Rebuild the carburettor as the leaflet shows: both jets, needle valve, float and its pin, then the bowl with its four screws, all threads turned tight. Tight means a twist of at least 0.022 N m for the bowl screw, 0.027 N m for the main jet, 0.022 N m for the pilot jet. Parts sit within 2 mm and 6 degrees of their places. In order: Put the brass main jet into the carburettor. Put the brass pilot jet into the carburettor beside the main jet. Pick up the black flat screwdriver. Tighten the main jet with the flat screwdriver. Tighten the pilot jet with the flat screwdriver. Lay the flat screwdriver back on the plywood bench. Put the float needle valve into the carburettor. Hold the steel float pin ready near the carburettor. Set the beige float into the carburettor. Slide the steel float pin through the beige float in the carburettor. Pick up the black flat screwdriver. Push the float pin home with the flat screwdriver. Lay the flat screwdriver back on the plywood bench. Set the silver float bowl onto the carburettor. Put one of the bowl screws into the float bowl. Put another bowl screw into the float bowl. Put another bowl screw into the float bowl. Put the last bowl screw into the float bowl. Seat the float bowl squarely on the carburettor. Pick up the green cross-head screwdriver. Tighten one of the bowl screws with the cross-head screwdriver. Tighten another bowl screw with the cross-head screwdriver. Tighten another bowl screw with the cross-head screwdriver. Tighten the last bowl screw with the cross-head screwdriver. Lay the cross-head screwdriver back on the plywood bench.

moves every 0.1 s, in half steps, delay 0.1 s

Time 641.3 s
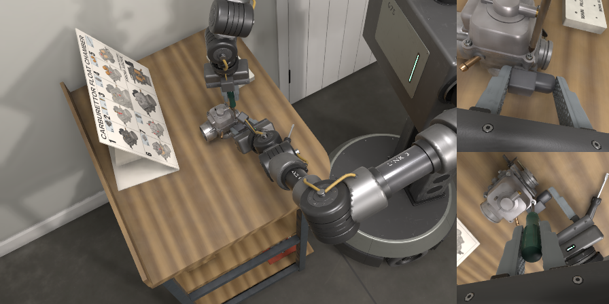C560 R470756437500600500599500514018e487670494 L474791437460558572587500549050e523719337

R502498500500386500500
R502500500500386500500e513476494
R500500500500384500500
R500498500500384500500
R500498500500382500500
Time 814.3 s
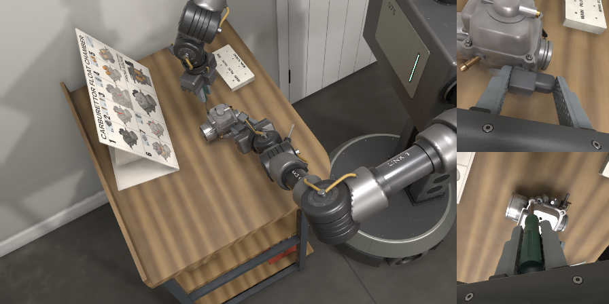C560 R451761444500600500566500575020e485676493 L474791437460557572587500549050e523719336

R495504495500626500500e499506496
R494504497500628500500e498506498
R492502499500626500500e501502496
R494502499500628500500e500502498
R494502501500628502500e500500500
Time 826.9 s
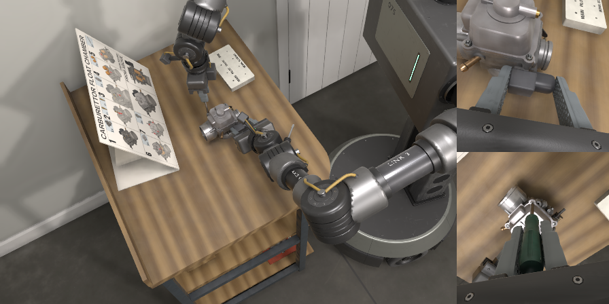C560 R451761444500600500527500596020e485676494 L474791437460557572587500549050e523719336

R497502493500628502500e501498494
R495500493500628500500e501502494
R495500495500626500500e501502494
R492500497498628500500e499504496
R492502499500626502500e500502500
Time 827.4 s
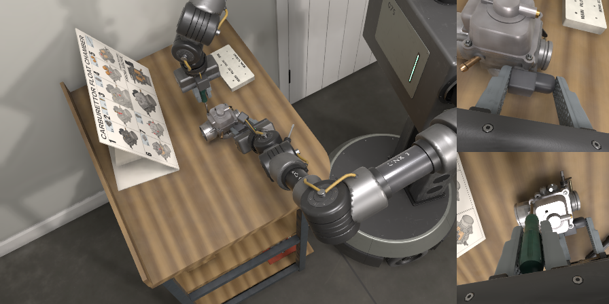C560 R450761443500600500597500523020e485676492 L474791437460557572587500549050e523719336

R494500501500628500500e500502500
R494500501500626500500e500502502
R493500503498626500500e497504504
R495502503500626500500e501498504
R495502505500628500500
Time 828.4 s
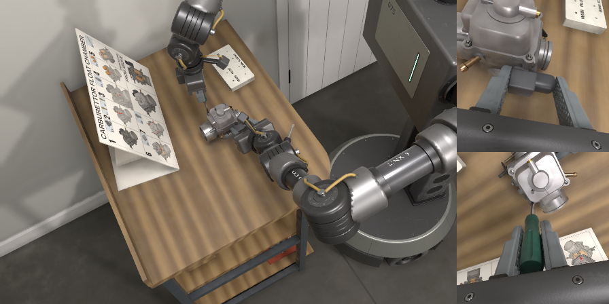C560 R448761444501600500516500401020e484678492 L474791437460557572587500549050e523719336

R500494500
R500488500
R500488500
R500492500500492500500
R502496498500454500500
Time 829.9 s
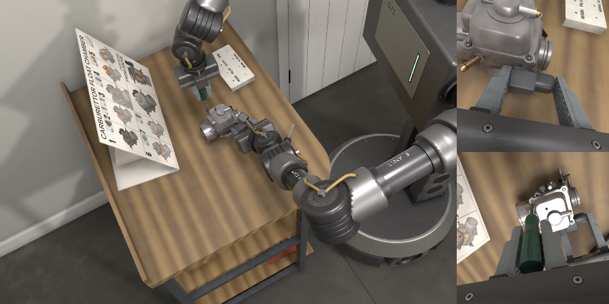C560 R451759443500600500589500546020e488669491 L474791437460557572587500549050e523719336

R505500505500372502500e499498506
R503500507500374500500e498502512
R503500507500372500500e501498508
R501500506500374500500e499500508
R499498506500374500500e499500508
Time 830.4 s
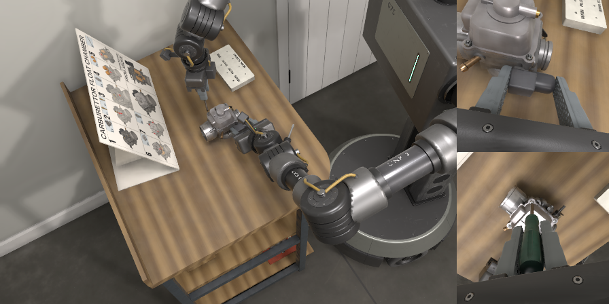C560 R451759445500600500491500600020e488669493 L474791437460557572587500549050e523719336

R497498506500374500500
R497500506500372500500e502498502
R497500504500372500500e499502504
R495500503500372500500e497504504
R493498503500374500500e498504502
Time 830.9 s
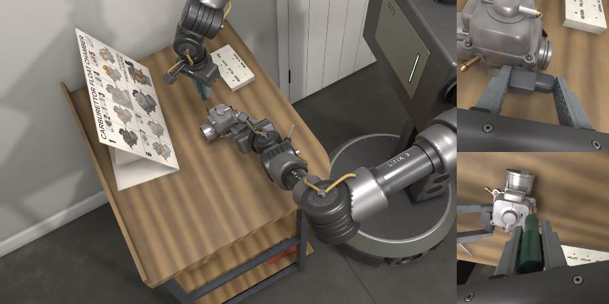C560 R450759446500600500408500540020e488669494 L474791437460557572587500549050e523719336

R494500501500380500500
R496500501500420500500
R498498500500464500500
R500500500
hold
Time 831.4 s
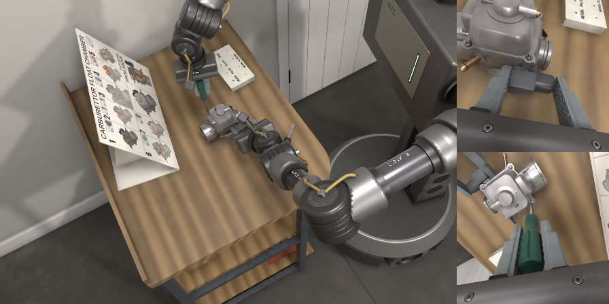C560 R450759446500600500401500484020e488668493 L474791437460557572587500549050e523719336

R500502500
R500502500
R500506500
R500508500
R500508500
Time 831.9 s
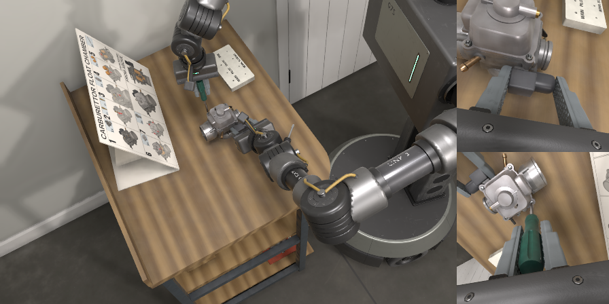C560 R450760446500600500401500484020e488669493 L474791437460557572587500549050e523719336

hold
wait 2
R500494500
R500490498
R500488498
R500488500
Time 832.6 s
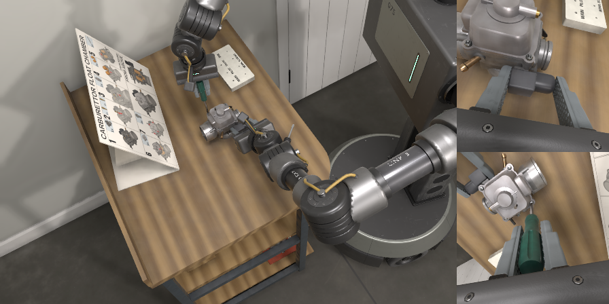C560 R450760446500600500401500485020e488669493 L474791437460557572587500549050e523719336

R500476500
R500466500
R500470500
hold
hold
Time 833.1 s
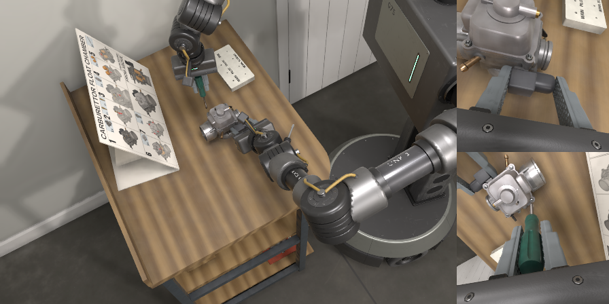C560 R450754446500600500401500485020e489666493 L474791437460557572587500549050e523719336

hold
R500512500500488500500e491516504
R500522500500476500500e487526506
R500530500500470500500
R500526502500474500500
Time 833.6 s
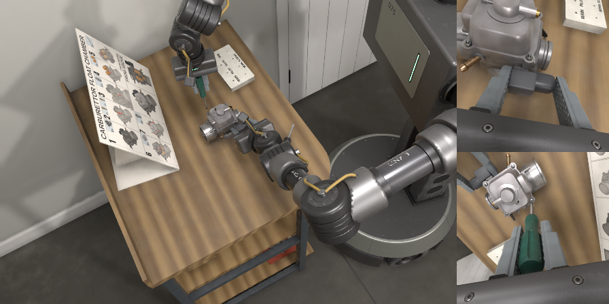C560 R449757446500600500403500475020e488669493 L474791437460557572587500549050e523719336

R500516500500484500500
R500506500
R500502500
hold
R500502500
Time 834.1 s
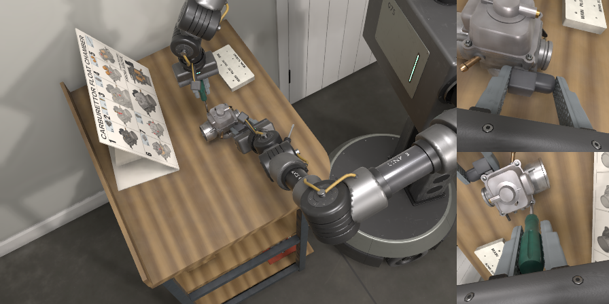C560 R449760446500600500406500465020e487670493 L474791437460557572587500549050e523719336

R500502500
R500506500
R500508500
R500506500
R500504500
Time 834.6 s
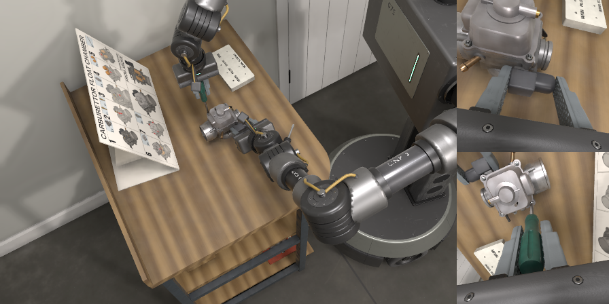C560 R449761446500600500406500466020e487671493 L474791437460557572587500549050e523719336

hold
hold
R504506501500546500500
R506508501500594500500
R506508499500626500500
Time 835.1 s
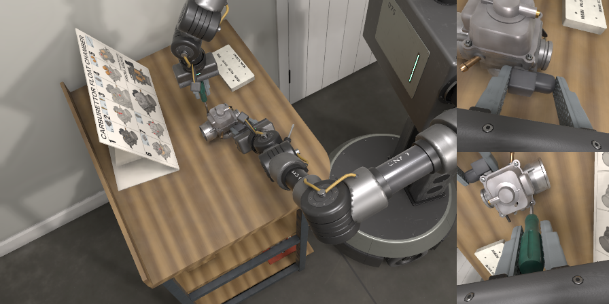C560 R449761446500600500404500473020e487671493 L474791437460557572587500549050e523719336

R507508497500628498500
R507508497500628498500e491522504
R507508495498628500500e495510503
R505508495498628500500e500502502
R503508492498628500500e499502494
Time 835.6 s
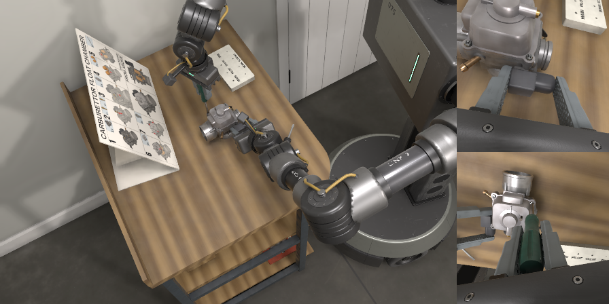C560 R451761445499600500437500578020e485676495 L474791437460557572587500549050e523719336

R501508492500628498500e499506494
R501506492500628498500e499506494
R499506492500628500500e499508496
R497506493498630500500e499504496
R497506493498628500500e499502492
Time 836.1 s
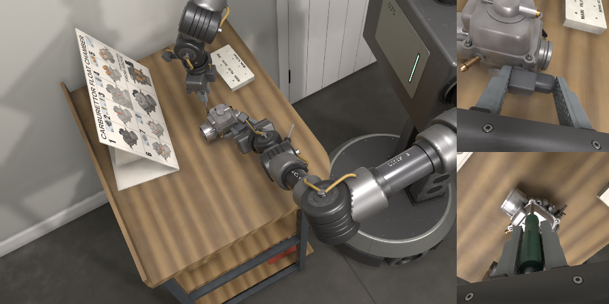C560 R451761444500600500538500592020e485676493 L474791437460557572587500549050e523719336

R495506493500628500500e499506494
R495506495500628500500e499504492
R492506497498630500500e497508495
R492506499498630500500e498508500
R492506499498630500500e498506498
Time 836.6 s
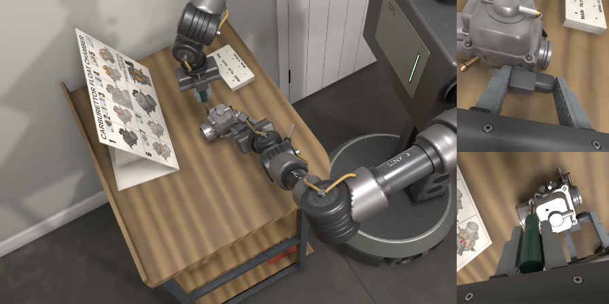C560 R450761443500600500599500511020e485676492 L474791437460557572587500549050e523719336

R494506501500628500500e498506500
R493506503500628500500e498504502
R495506503500626500500e497506506
R495506505498620500500e497504506
R497506504500582500500
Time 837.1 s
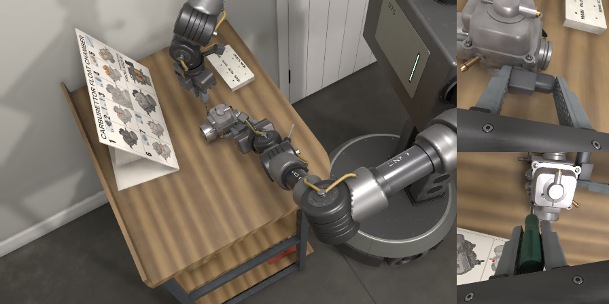C560 R449761444500600500558500418020e485677492 L474791437460557572587500549050e523719336

R498506502500538500500
R500506500
hold
R500500500
R500494500
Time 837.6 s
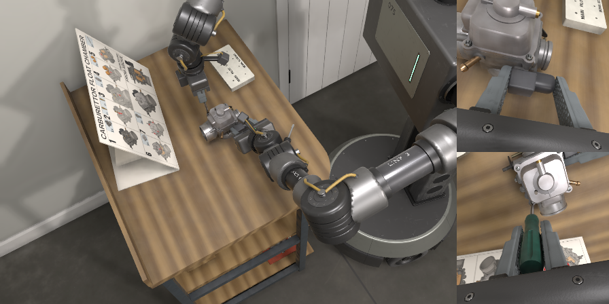C560 R448761444500600500535500406020e485677492 L474791437460557572587500549050e523719336

R500492500
R500492500500492500500
R502496498500452500500
R503498494498408500500
R505498495498382500500
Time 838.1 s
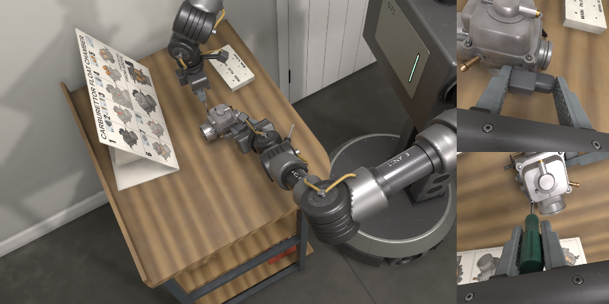C560 R448760444500600500552500415020e485675491 L474791437460557572587500549050e523719336

R505498495500376502500
R507498497500374502500
R507500497500372500500
R506500501500374500500e504488499
R508500501500372500500e502494502
